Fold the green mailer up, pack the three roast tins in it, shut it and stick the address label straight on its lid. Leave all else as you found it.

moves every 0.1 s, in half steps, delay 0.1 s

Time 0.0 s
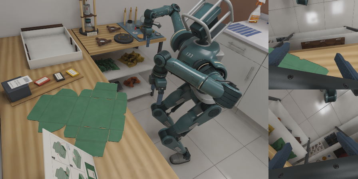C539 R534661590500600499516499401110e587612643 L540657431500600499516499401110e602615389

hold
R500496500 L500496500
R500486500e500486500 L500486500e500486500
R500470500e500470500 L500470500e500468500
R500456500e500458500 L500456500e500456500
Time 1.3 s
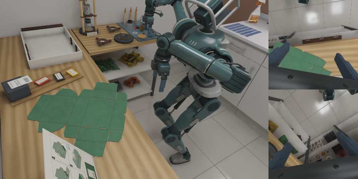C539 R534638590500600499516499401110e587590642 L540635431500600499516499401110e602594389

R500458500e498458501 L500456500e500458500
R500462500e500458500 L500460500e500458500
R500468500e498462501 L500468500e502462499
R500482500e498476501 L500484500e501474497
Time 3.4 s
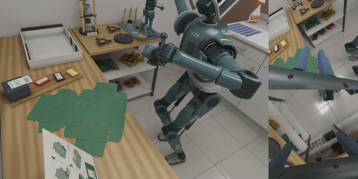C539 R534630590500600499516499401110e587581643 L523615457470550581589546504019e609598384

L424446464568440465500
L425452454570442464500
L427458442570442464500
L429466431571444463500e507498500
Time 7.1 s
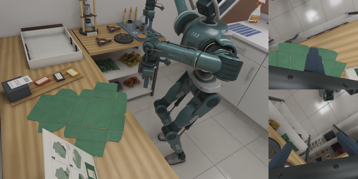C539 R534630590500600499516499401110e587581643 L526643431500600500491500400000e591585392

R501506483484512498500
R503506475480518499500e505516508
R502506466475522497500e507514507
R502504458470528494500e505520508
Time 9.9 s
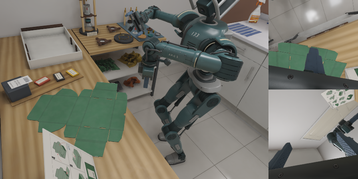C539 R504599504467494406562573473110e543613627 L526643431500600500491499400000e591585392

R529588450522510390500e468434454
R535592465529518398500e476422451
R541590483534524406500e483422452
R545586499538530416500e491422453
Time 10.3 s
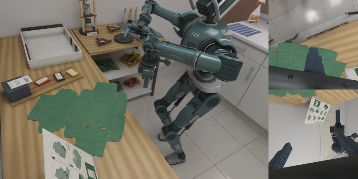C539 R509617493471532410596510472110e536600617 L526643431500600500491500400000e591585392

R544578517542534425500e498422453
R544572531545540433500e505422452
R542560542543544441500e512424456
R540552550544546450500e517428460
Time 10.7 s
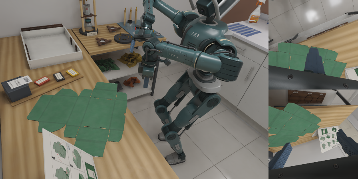C539 R518633495480570431579470447110e535584607 L526643430500600500491500400000e591585392

R537542557542546458500e521434463
R535532561541548464500e524438463
R530522561537548469500e525446469
R526514559536546474500e526450471
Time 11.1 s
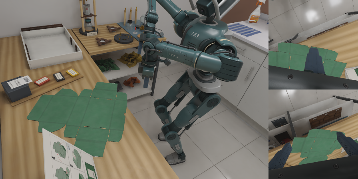C539 R526642507487591461545470416110e539570600 L526643431500600500491500400000e591585392

R523508554532542479500e526456471
R522504548528538484500e524462475
R520500542525534486500e523468480
R518498536521528489500e520474483
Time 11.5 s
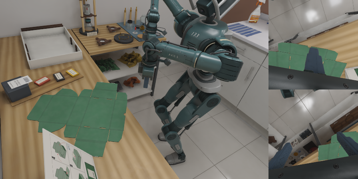C539 R531644518494599486512486402110e545560594 L526643430500600500491500400000e591585392

R515496526516522492500e517480486
R511498521511518495500e513484491
R507498515508512497500e508490495
Re505494497
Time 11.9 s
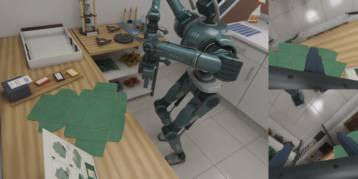C539 R534644524499600498493498400110e549556591 L526643430500600500491500400000e591585392

R499500503502502499500
R500500500
hold
hold
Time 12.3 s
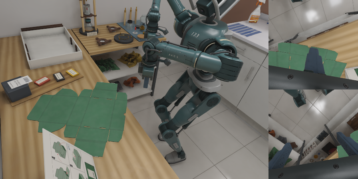C539 R535644525500600500490500400110e549555591 L526643431500600500491500400000e591585392

B502501500
B509504501
B520510502
B532517504
B543522505
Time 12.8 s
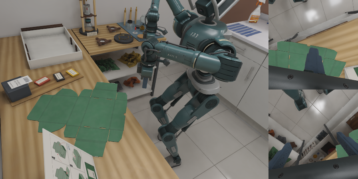C539 R532643523500600500491500400110e546555588 L523643428499600499491499400000e588585389

B551526505
B556528505
B558530506
B557530507
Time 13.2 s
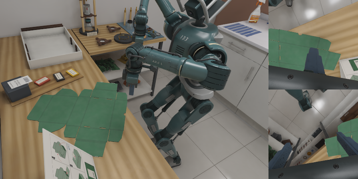C539 R514643508500600500492500400110e527555574 L506643413500600499492499400000e572585375

B554528506
B549525505
B541520504
B530515503
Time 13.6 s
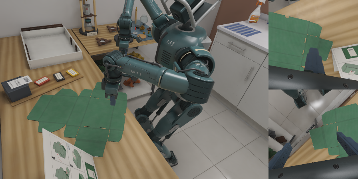C539 R493644490500600500494500400110e505555557 L487643395500600500494500400000e554585359

B518509502
hold
hold
hold
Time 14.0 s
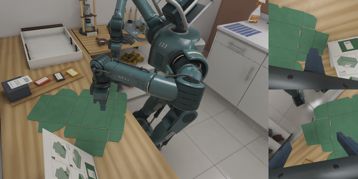C539 R485644484500600500495500400110e497555550 L480643389500600500495500400000e547585353

hold
hold
hold
hold
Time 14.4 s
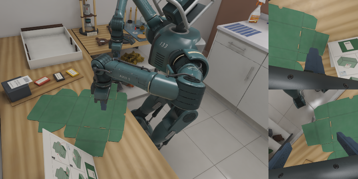C539 R486644484500600500495500400110e497555550 L481643389500600500495500400000e547585353

R485514503500500500460e483518506 L486514497
R468530506500500500460e466534510 L467530493
R445548512500500500460e456546509 L445550488
R432558513500500500460e450558511 L431560485
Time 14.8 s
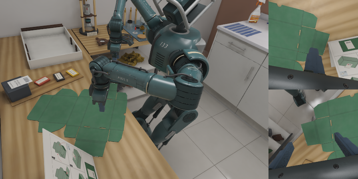C539 R481648485500600500495500400091e492561551 L476647388500600500495500400000e542586355

R428566513500500500460e446574516 L426568481
R428568513498500501460e453576516 L424568482
R426566515498500501460e459574514 L424568482
R426564515498500501460e465572508 L424566482
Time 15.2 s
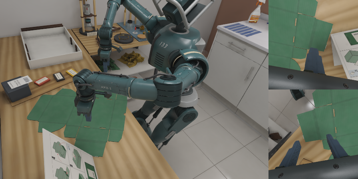C539 R466662488500600500495500400055e481576554 L461661385500600500495500400000e528591360

R428568513500500500460e469566501 L425568484
R431572511500500500460e471572500 L429572486
R438578504e473572491 L438580493
R451584498e476564478 L448586500
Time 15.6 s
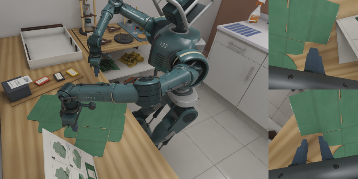C539 R451676491501600500494500400019e475591554 L445676382500600500494500400000e515601369

R462590493e480558473 L459594507
R471590492e483564478 L469592508498500501500
R482572495e489562490 L484574505
R493548497 L494550502
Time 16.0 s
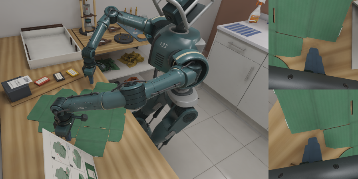C539 R444693490501600500495500400000e472601550 L438693383500600500494500400000e509611375

R500524500 L500524500
L500512500500500500500
hold
hold
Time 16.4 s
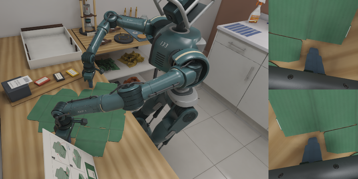C539 R443698490499600500495500400000e471607549 L437698384500600500494500400000e507615378

R503504491 L502506511
R504500483 L504500521
R503500479 L505500526
R502500482 L502500518
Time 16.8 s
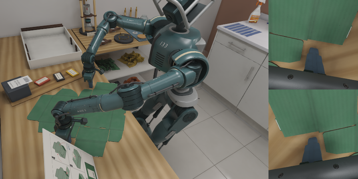C539 R443698489500600501494501400000e471607548 L438698385500600499494499400000e507614377

R502500484 L501500513
R501500487 L500500512
R500500493
hold
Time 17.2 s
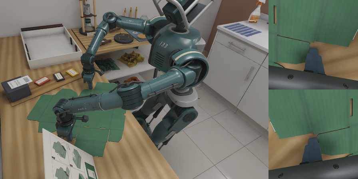C539 R443698486500600500494500400000e470607546 L438698388500600500494500400000e507614378

L501500502
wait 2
R500500496 L500500504
R500500493 L500500507
hold
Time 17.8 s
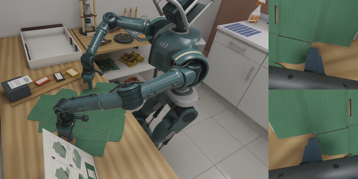C539 R443698486500600501495501400000e470607545 L438698389500600499495499400000e507614377

R500500493
hold
hold
R490502492498494501500 L507500507503496501500
R478502493497488502500 L519500507503488501500
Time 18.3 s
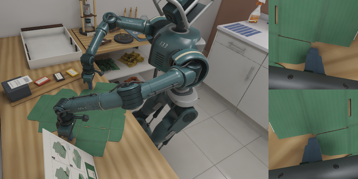C539 R443698486500600501495501400000e470607545 L438698389500600499495499400000e507614378

R465502490496482500500 L528500506503482501500
R459502488496478500500 L533500507502480499500
R457502485498476501500 L537502509502478499500
R456502483497476502500 L537502509503476501500e525496469
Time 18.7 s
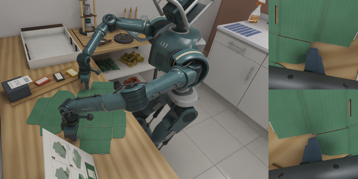C539 R437698485500600501508501400000e470609544 L445698388500600498508498400000e510611373

R460502478496476500500 L538500511504476500500
R460502476497476502500 L541500512504476500500
R463502472497476502500 L542500513504476500500
R466502470496476500500 L539500513504478500500
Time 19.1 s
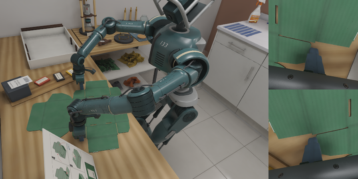C539 R429698483500600501524501403000e470613538 L453698388500600499525499403000e516609367

R474504471496480500500 L532500513504482500500
R484504475496486500500 L522500512503486501500
R490504480497492499500 L510500512
hold
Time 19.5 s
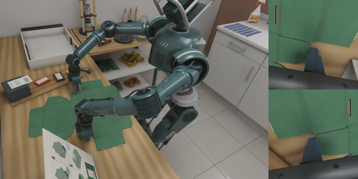C539 R424698480501600501536501407000e470616532 L460698389500600499537499407000e521607363

R501504487496498500500
hold
hold
R501498490 L495494508
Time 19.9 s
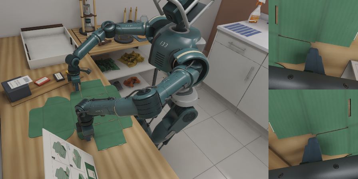C539 R423698480500600501537501407000e470616532 L460698389500600499537499407000e521607363

R500490493 L497488507
R502482492 L495480508
R503476491 L497474509
R504472488e497478499 L495470510
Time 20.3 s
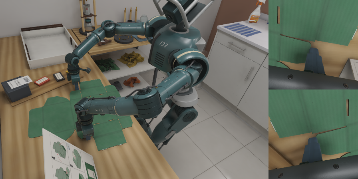C539 R423695480500600501537501407000e469614533 L460695389500600499537499407000e522606362

R506470487 L494470513
R506470484 L494470516
R507470481 L492470517
R509472480 L491474520
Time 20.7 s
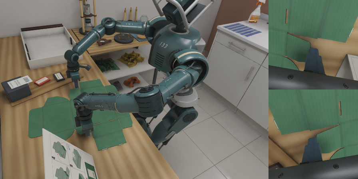C539 R424690478500600500537500407000e469611533 L459689391500600499537499407000e522604362

R508478483 L494478516
R500502500 L499500498
R491526520500500500500 L507524478
R489550526 L510550472
